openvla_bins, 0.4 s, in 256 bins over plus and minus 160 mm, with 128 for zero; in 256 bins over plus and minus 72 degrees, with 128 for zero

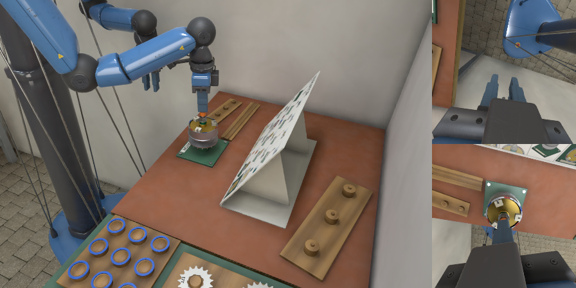R -39 -108 1012, 0 79 62, -4 62 -79, 0. L -225 -201 1202, -1 79 62, -96 -18 21, 24. Base. Camera 704, 1 -79 -62

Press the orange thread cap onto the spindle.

128 132 131 128 128 128 0 128 128 128 128 127 127 65 128 128 128
